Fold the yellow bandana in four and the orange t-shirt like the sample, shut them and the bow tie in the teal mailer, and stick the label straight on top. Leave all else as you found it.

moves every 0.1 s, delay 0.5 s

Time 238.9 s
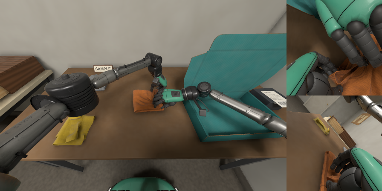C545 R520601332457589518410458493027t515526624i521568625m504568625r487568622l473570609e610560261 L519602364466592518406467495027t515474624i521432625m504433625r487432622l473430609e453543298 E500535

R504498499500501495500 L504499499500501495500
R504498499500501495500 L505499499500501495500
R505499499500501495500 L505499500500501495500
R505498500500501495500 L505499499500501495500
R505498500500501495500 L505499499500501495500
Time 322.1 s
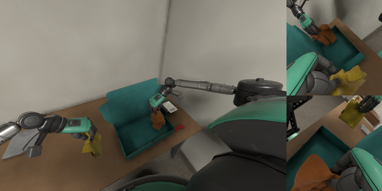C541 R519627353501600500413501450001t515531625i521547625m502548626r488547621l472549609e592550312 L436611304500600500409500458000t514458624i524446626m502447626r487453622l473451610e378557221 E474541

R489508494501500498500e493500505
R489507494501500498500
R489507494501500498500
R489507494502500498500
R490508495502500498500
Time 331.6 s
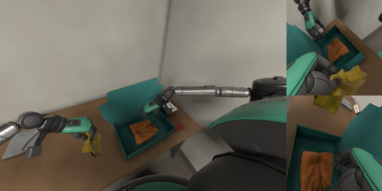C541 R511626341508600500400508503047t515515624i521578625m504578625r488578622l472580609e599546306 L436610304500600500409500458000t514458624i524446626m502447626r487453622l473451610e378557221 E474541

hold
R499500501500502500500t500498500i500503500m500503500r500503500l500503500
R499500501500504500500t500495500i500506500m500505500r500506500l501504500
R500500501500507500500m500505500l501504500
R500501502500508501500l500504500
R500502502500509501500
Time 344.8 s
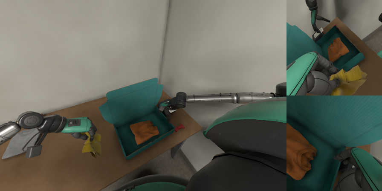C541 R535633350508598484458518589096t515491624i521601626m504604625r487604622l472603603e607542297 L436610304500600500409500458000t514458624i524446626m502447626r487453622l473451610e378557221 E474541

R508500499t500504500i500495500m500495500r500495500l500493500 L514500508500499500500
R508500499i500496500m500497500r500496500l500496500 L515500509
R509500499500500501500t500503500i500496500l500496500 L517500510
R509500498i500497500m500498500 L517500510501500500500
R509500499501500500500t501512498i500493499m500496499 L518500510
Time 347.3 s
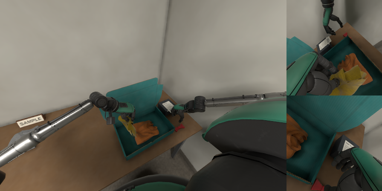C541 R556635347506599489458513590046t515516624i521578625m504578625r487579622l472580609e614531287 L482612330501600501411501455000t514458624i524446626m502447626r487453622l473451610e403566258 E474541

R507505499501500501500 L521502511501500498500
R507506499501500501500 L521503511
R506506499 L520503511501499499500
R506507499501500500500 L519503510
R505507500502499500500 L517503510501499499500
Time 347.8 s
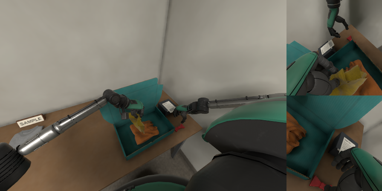C541 R561637347505599490458511590046t515516624i521578625m504578625r487579622l472580609e614529286 L493613336502600501411503454000t514458624i524446626m502447626r487453622l473451610e412566265 E474541

R505507500 L516503509
R505507499501500501500 L515503508501499499500e513494508
R505507499 L515503507e511489509
R505507500 L513504507501500499500e510490508
R504507500501500500500 L512505506501500498500e511495506
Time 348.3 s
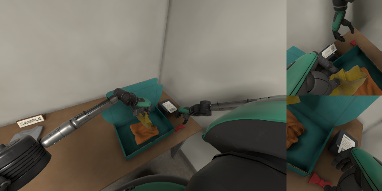C541 R564640347504600491457509590046t515516624i521578625m504578625r487579622l472580609e614530286 L504615342505600502412505453000t514458624i524446626m502447626r487453622l473451610e422567270 E474541

R503507500 L510507506e510498504
R503506500501500500500 L509508505501500499500e510499503
R503505499 L509510504501500499500e511501502
R503504499501500501500 L508509504501500499500
R502504500 L507509503501500499500
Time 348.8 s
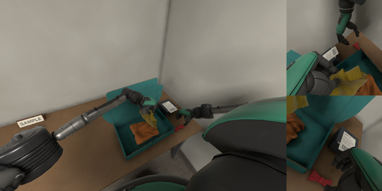C541 R566644347503600493457507590046t515516624i521578625m504578625r487579622l472580609e614531286 L512617346506600503412507453000t514458624i524446626m502447626r487453622l473451610e430564274 E474541

R502504500 L505508503501500499500
R501502500 L503504502
hold
hold
hold
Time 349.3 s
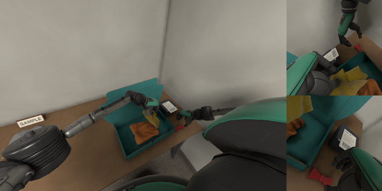C541 R568647346502600495457506590046t515516624i521578625m504578625r487579622l472580609e614533286 L517621349508600504412509453000t514458624i524446626m502447626r487453622l473451610e435564275 E474541

hold
hold
L500500500
hold
hold
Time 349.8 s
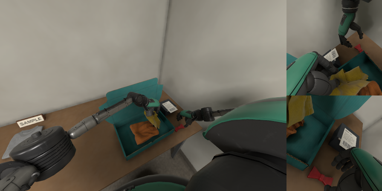C541 R569648346502600495457505590046t515516624i521578625m504578625r487579622l472580609e614533287 L518623350509599505412510453000t514458624i524446626m502447626r487453622l473451610e437565275 E474541

hold
hold
hold
hold
L499502500
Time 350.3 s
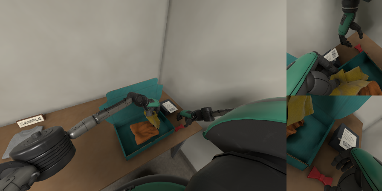C541 R569648346502600495457505590046t515516624i521578625m504578625r487579622l472580609e614533287 L518623350509599505412510453000t514458624i524446626m502447626r487453622l473451610e437565275 E474541

L499504500500500499500
L498506500
L498506500
L497507499501500499500
L497508498
L496508498
L497508498500500499500
L495508497
L493508496501500499500
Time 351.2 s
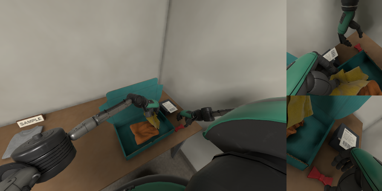C541 R569648346502600495457505590046t515516624i521578625m504578625r487579622l472580609e614533287 L518625350510599505413511453000t514458624i524446626m502447626r487453622l473451610e438566274 E474541

L492508496501500499500
L492508495501500498500
L491508495
L491509495
L491509495500500499500
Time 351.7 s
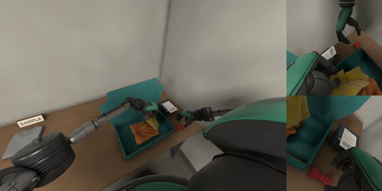C541 R569648346502600495457505590046t515516624i521578625m504578625r487579622l472580609e614533287 L516629349512599506413513453000t514458624i524446626m502447626r487453622l473451610e436569273 E474541

L491509495501500498500
L491509494
L490509494501500498500
L490509494501500498500
L490509494
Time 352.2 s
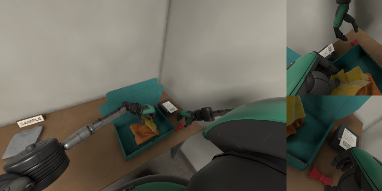C541 R569648346502600495457505590046t515516624i521578625m504578625r487579622l472580609e614533287 L512634347514599507413515453000t514458624i524446626m502447626r487453622l473451610e432572270 E474541

L491509494501500498500
L490509495
L490510495501500498500e492504494
L490509495
L491509495501500499500
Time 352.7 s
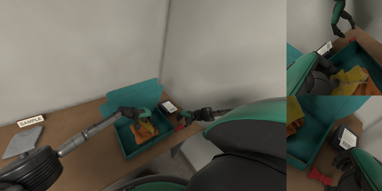C541 R569648346502600495457505590046t515516624i521578625m504578625r487579622l472580609e614533287 L507638344517598509414519453000t514458624i524446626m502447626r487453622l473451610e427576266 E474541

L491509495501500499500
L491510495501500498500
L491509495
L491509495501500499500
L492508496501500499500
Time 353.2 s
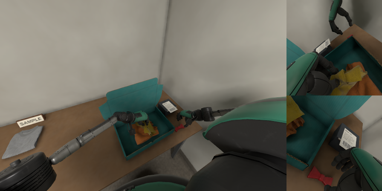C541 R569648346502600495457505590046t515516624i521578625m504578625r487579622l472580609e614533287 L502643342520598510414522454000t514458624i524446626m502447626r487453622l473451610e423578263 E474541

L492508496501500498500
L492507496
L492508495500500498500
L493507496501500498500
L493507496
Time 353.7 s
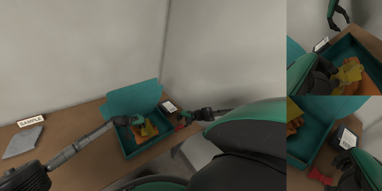C541 R569648346502600495457505590046t515516624i521578625m504578625r487579622l472580609e614533287 L498648339522597512415525454000t514458624i524446626m502447626r487453622l473451610e421581259 E474541

L494505497501500499500
L494505497
L495505497500500499500
L496504497501500499500
L496503498501500499500
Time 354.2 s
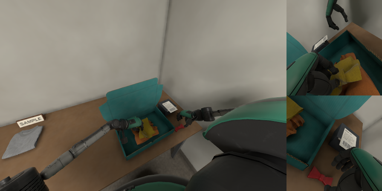C541 R569648346502600495457505590046t515516624i521578625m504578625r487579622l472580609e614533287 L494652337525596513416528454000t514458624i524446626m502447626r487453622l473451610e420584255 E474541

hold
hold
hold
hold
L500501499t504474488i496516493m503509495r500499500l499499500
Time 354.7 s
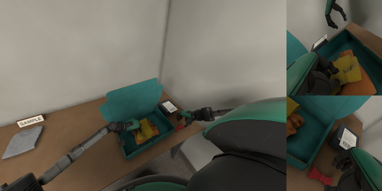C541 R569648346502600495457505590046t515516624i521578625m504578625r487579622l472580609e614533287 L491654336526595514416530455000t514458624i524446626m502447626r487453622l473451610e419586252 E474541

L500502499500500499500t503489495i497505497m502500498r500491501l499495500
L499503499t501509500i496488500m501488499r499484501l498480501
L499502500t500518501i496486499m500488499r500483500l500480500
L499501500t501521501i498484499m500485499r501489499
Lt500514501i499491500m500491500r501491499l501494499
L500500500t500504500m500496500l501497499
Li500500501r500496500
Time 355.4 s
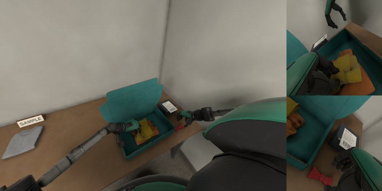C541 R569648346502600495457505590046t515516624i521578625m504578625r487579622l472580609e614533287 L491655335527595515416531455000t515458624i525446626m504446626r487451622l472449610e419587251 E474541

Li500501500r500498500
Ll500499500
hold
hold
hold
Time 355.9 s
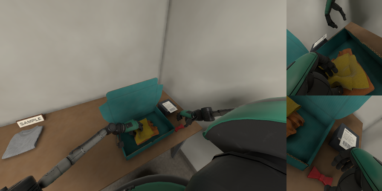C541 R569648346502600495457505590046t515516624i521578625m504578625r487579622l472580609e614533287 L491656335528595515417531455033t515477624i521429625m504429625r488431621l472429609e420587251 E474541

L499499500499500501500
L498499499499500502500
L497499499499500502500
L497500498499500503500
L496500498498500503500
L496500498498500503500
L495499498498499503500
L495499497498500504500
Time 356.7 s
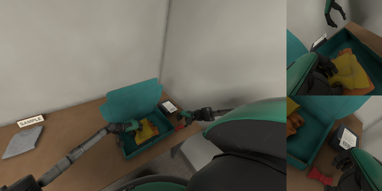C541 R569648346502600495457505590046t515516624i521578625m504578625r487579622l472580609e614533287 L490656335526596514416530455031t515476624i521430625m504430625r488430621l472428609e419587251 E474541

L495499498498500504500
L495499498498500504500
L494499497498500504500
L493498496498500505500
L492498496497500505500e492490504
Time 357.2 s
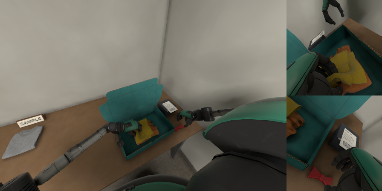C541 R569648346502600495457505590046t515516624i521578625m504578625r487579622l472580609e614533287 L488656334521597511415524453031t515476624i521430625m504430625r488430621l472428609e417585252 E474541

L491498496497500505500
L491497496497500505500
L492497496497500505500
L492496496497500504500
L493494496498500503500
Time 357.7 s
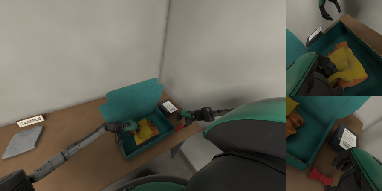C541 R569648346502600495457505590046t515516624i521578625m504578625r487579622l472580609e614533287 L485655333513599508413515453031t515476624i521430625m504430625r488429621l472428609e414582253 E474541

L494491497499499503500
L496487497499499502500
L496484497499499502500
L496482498499499502500
L497481498498498502500
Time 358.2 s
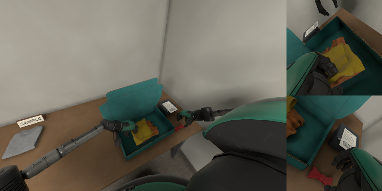C541 R569648346502600495457505590046t515516624i521578625m504578625r487579622l472580609e614533287 L480654330505600503412506452031t515476624i521430625m504430625r488429621l472428609e411578255 E474541

L496482497
L495483496499497501500
L494485496500496501500
L494486495500494500500e488491496
L493486496500494500500
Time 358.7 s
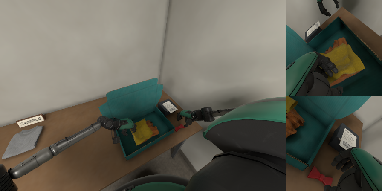C541 R569648346502600495457505590046t515516624i521578625m504578625r487579622l472580609e614533287 L478647329501600501413502450031t515476624i521430625m504430625r488429621l472428609e407575255 E474541

L493486496500494500500
L493487495500495500500
L493487495500495500500
L492488495500494500500
L492488495500494500500
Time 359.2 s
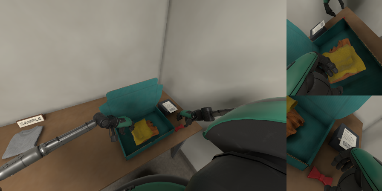C541 R569648346502600495457505590046t515516624i521578625m504578625r487579622l472580609e614533287 L475639327500600500417500444031t515476624i521430625m504430625r488429621l472428609e401571253 E474541

L492489495499495500500
L492489495499495500500
L492489495500495500500
L492490495500495500500
L492491495500496500500
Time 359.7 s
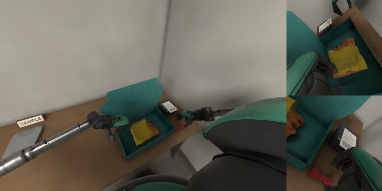C541 R569648346502600495457505590046t515516624i521578625m504578625r487579622l472580609e614533287 L471632325500600501423500436031t515476624i521430625m504430625r488429621l472428609e396568250 E474541

L493492495500496500500
L493492495500496500500
L493492495500496500500
L493493496500497500500
L494494496500497500500
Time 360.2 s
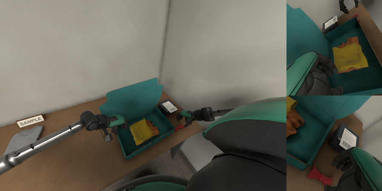C541 R569648346502600495457505590046t515516624i521578625m504578625r487579622l472580609e614533287 L467627322500600500429500429031t515476624i521430625m504430625r488429621l472428609e392566246 E474541

L494495496500497500500
L495495496
L496496497500498500500
L497497499
hold
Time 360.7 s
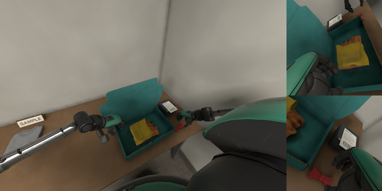C541 R569648346502600495457505590046t515516624i521578625m504578625r487579622l472580609e614533287 L463623320500600500434500425031t515476624i521430625m504430625r488429621l472428609e389564242 E474541

hold
hold
Rt500499500i500501500
Rt500493501i501508502m500504501r500494498l500499500
Rt500483501i501516501m501514501r501477487l503484497
